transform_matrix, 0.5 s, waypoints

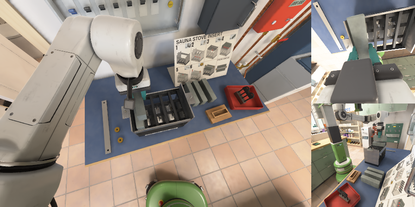R 688 270 294, 0 2 -100, 26 -96 -1, 34. Camera 502 197 652, 41 1 -91, 3 -100 0
matrix: 0.965 0.263 0.001 0.688 0.263 -0.965 0.015 0.270 0.005 -0.015 -1.000 0.294; gripper: 0.034

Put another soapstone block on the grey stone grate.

matrix: 0.966 0.257 0.001 0.680 0.257 -0.966 0.004 0.235 0.002 -0.004 -1.000 0.235; gripper: 0.022
